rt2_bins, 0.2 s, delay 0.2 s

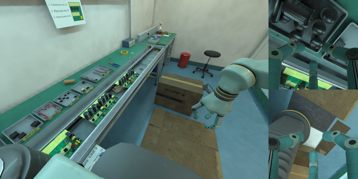R 416 -164 278, 0 0 -100, -13 -99 0, 42, tips 0 -29 146, 25 14 147, -25 15 147. L -37 758 185, 0 0 -100, 54 84 -1, 39, tips 0 28 147, 23 -14 146, -24 -13 147. Base. Head 22 42. Camera 57 34 674, 71 28 -65, 38 -93 1

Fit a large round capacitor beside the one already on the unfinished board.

0 128 128 128 128 128 128 180 128 128 128 128 128 128 128 128 128 128 128 127 128 128 127 184 128 128 128 128 128 128 128 128 128 128 128 128 128 128
